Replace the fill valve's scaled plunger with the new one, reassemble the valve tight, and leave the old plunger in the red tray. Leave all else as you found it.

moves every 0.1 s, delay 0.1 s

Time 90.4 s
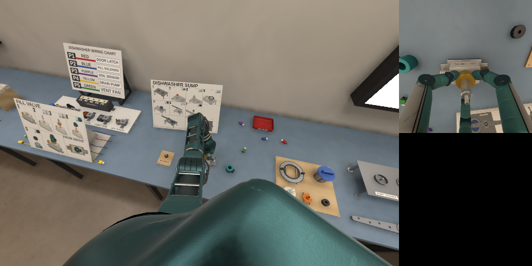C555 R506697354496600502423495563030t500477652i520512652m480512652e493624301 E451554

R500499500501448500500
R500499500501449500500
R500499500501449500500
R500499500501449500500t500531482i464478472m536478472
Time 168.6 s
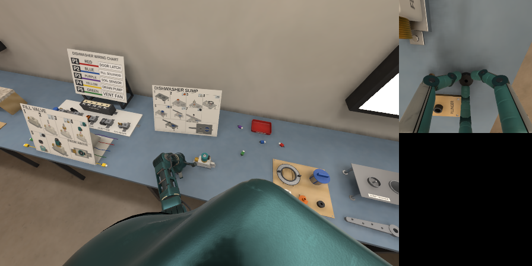C555 R470720341499600499437499422022t500482652i517510652m482510652e480644268 E451554

R500497500t500529481i465480471m536479470
R500492500t500528482
R502483501500499500500i466481472
R504474501500496500500
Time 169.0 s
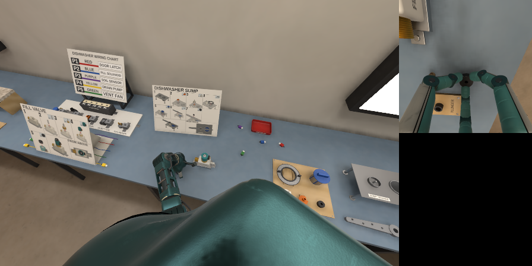C555 R470719340499600499437499422019t500485651i515509651m482510651e480644267 E451554

R511469504500493500500
R522466508500491500500
R531466512500490500500
R536470514499490500500
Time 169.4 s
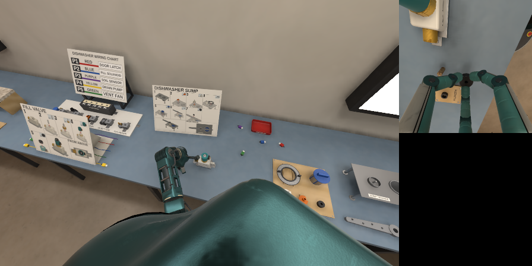C555 R475706343499600500445499417019t500485651i515509651m482510651e483645265 E451554

R539474515500491500500
R540477516500492500500
R538481515500493499500
R535485513500493499500
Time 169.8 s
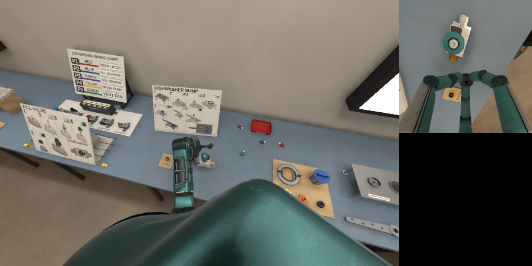C555 R491694349499600499457499410019t500485651i515509651m482510651e488644268 E451554

R529490511500495500500t500527483i466481473m537479470
R523496509500497500500i466482473
R516501506i465482473
R508505503i465482473
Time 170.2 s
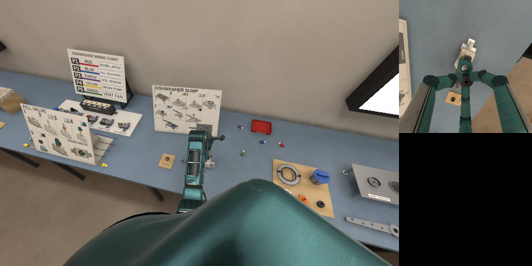C555 R504689354499600499464499407019t500485651i515509651m483510651e492642273 E451554

R502505501i465482473
Ri465482473
Ri465482473
Ri465482473
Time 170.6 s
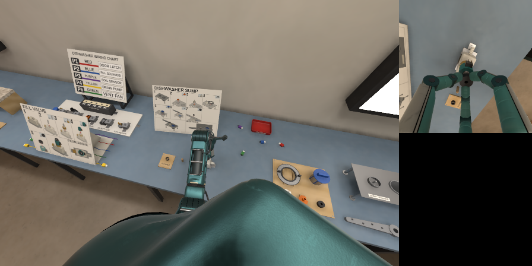C555 R507691355500600499464499407019t500485651i515509651m483510651e493642274 E451554

Ri465482473
Ri465482473
R500501500i465482473m537479469
R500503500i465482473
R500505500i465482473
R500506500i465483473
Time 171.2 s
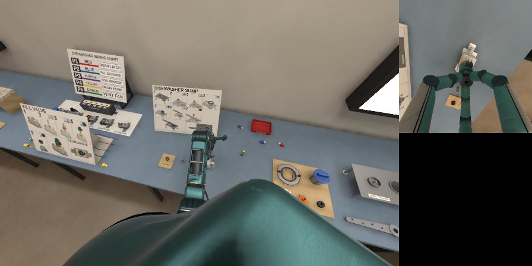C555 R507692355500600499464499407019t500485651i515509651m483510651e493642274 E451554

R500506500i465483473
R500505500i465483473
Ri465483473
Rt499527483i465483473m536479470
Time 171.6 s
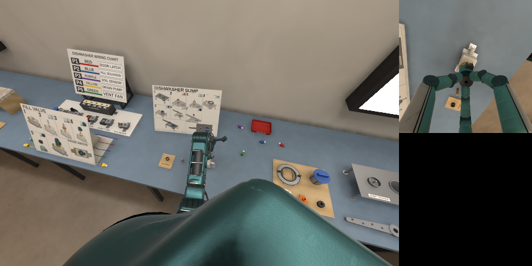C555 R507694355500600499464499407019t500485651i515509651m483510651e493642273 E451554

Rt499527483i465483473m537479470
Rt499527483i465483473
Rt499527483i465483473
R500500500500501500500t499527483i465483473
R500500500500507500500i465483473
R500500500500515500500t499527483i465483473
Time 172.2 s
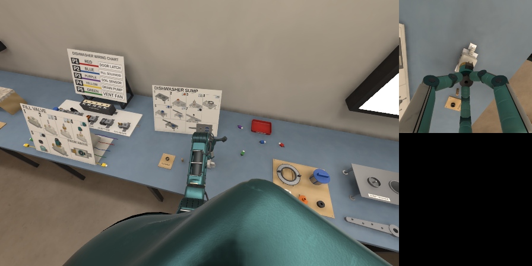C555 R507694355499600499464499407019t500485651i515509651m483510651e493642274 E451554

R500501499500531500500t499527483i465483473m537479469
R500501499500546500500i465483473m537479470
R500501499499553499500t499527483i465484473m537479469
R500500499499555499500t499527483i465484473
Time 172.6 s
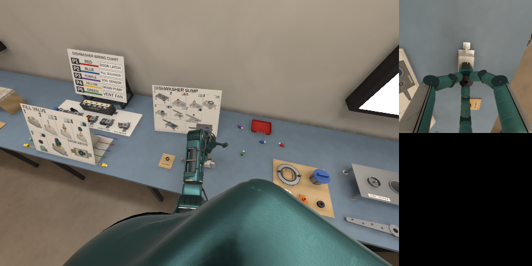C555 R507694355498600500427499431019t500485651i515509651m483510651e491640277 E451554

R499500499500555499500t499526484i465484473m537479470
R499501499500555500500t499526484i465484473
R499500499500555500500t499527483i465484473m537479469
R499500499499554500500t499526483i465484473
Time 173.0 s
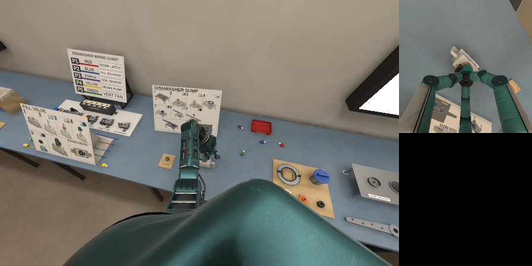C555 R507694354499600501400499507019t500485651i515509651m483510651e490634289 E451554

R499500500499554500500t499526483i465484473
R498501500500554500500t499526483i465484473
R499501501500554501500t499526484i465484473
R499501502500555501500t499526484i465484474m537479470
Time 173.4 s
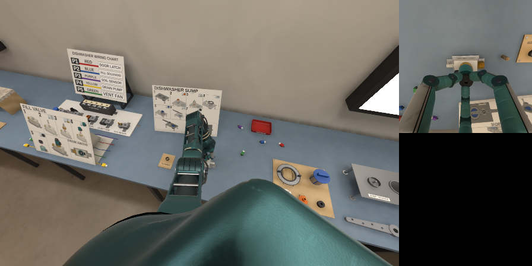C555 R506694354500600501437499578019t500484651i515509651m483510651e492622302 E451554

R499500501500555501500t499526484i465484474
R499500501500555501500t499526483i465484473
R499500502500555501500t499526484i465484474
R499500502500555500500t499526484i465484474
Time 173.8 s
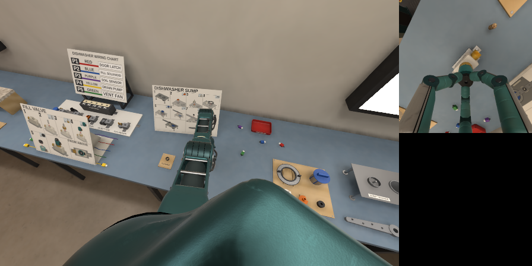C555 R506694354501600501514499599019t500484651i515509651m483510651e499613309 E451554

R499500502501554500500t499526484i465484474
R500500502501554501500t499526484i465484474
R500500502501555501500t499526484i465484474m537479469
R500500502501555500500t499526484i465484474
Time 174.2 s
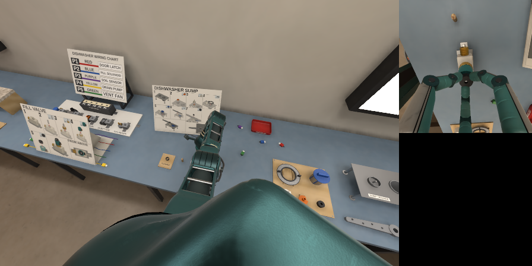C555 R505694354501600500582499557019t500484651i515509651m483510651e504621302 E451554

R501500502501554500500t499526484i465485474
R501500501501554500500t499526484i465485474
R501500501501555500500t499526484i465485474
R501500501500555500500t499526484i465485474
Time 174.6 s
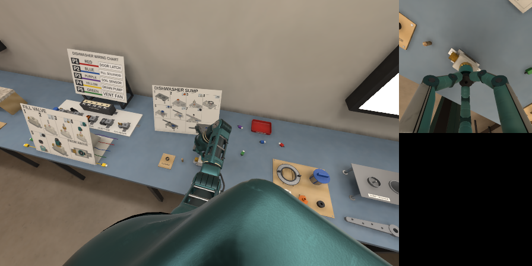C555 R506694355501600499598498479019t500484651i515509651m483510651e504633288 E451554

R501500501501554500500t499526484i465485474
R501500500501554500500t499526484i465485474
R502500500501554500500t499526484i465485474
R501500500501551500500t499526484i465485474
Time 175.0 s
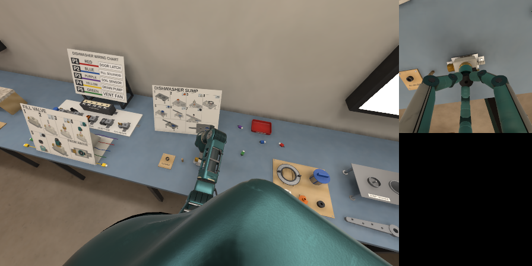C555 R506694355500600499551499414019t500484651i515509651m483510651e499640277 E451554

R501500500501532499500t499526484i465485474
Rt499526484i465485474
R500500501t499526484i465485474
Rt499526484i465485474
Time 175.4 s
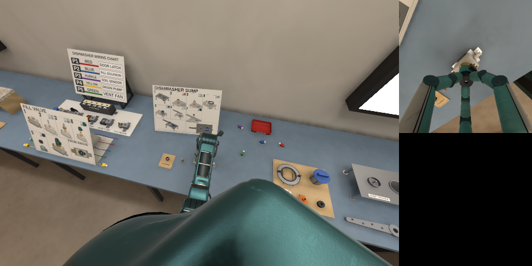C555 R507694355500600500504500400019t500484651i515509651m483510651e496642273 E451554

R500500500500500500500t499520489i472487482m530483479
R499500499500499500500t500507497i490496496m511493495
R499500498499498500500t500499500i500500501m500500501
R499501498499496500500i501500500m499501500
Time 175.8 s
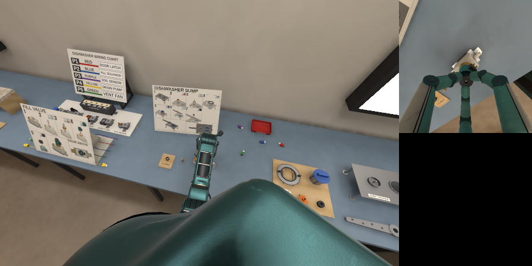C555 R506694355500600500505500400020t500484651i516509651m482510651e495642273 E451554

R499501498499492500500t500499499i501500499
R499501498499475500500t500499499i501501499m499501499
R499501499500458501500t500497499i503502499m497502499
R500500499500450501500m497502500
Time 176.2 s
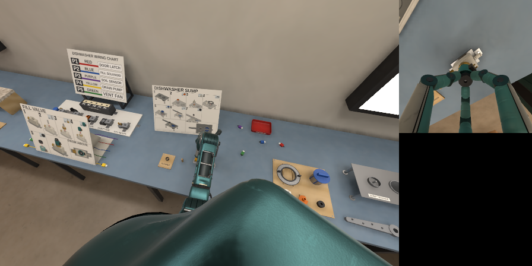C555 R506694354501600499523498403025t500480651i518510651m481511652e496642274 E451554

R500500500500448500500m499501500
R501499501500448500500
R501499501500448501500t500498501i501500501
R500499501500449501500t500497501i501501501m500500501
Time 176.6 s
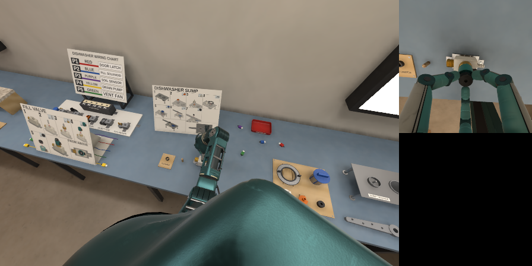C555 R506694354502600499584498446030t500478651i520512651m479512651e502637282 E451554

R500499501500449500500
R500499501500448500500t500498501m499501501
R500499500500448500500i501501501
R500499500500449500500t500499501
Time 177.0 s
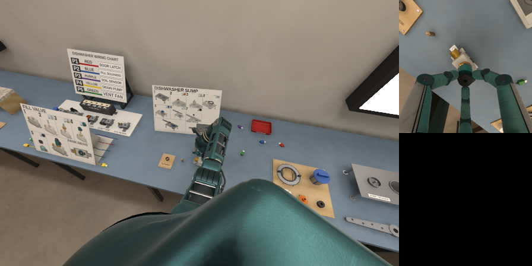C555 R506694354501600501598499521033t500475652i521512652m478513652e505627295 E451554

R500500500500449500500t500499500
R499499500499448500500
R499499500499448500500
R499499501500449500500
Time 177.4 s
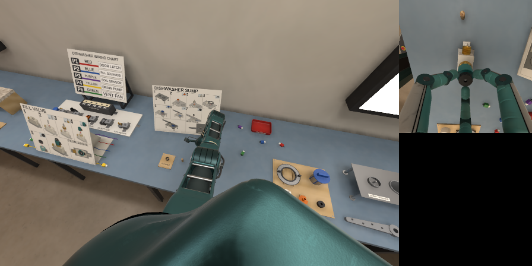C555 R506694354500600501555499584035t500474652i522513653m478513652e503615307 E451554

R499499500500448500500
R499499500500448499500
R499500499500449499500
R499500500501449500500
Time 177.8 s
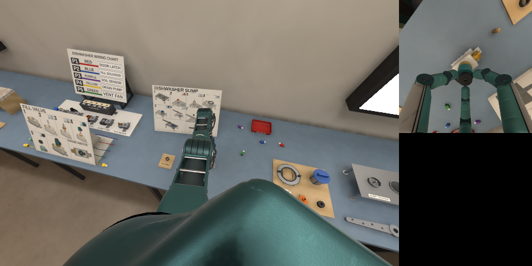C555 R506694354499600501480499598035t500474652i522513653m478513652e497613309 E451554

R500501500501448500500
R500501499500448499500
R500500499500448499500
R499500500501449500500
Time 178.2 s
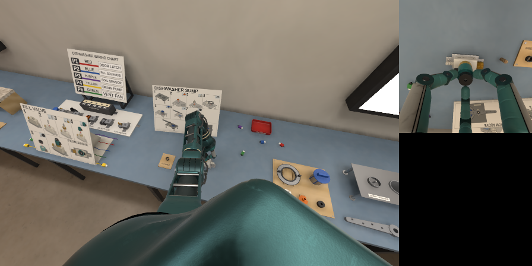C555 R506694354498600500417499556035t500474652i522513653m478513652e491626299 E451554

R499500500501449500500
R500500499500448499500
R500500499500448499500
R500500499500449500500
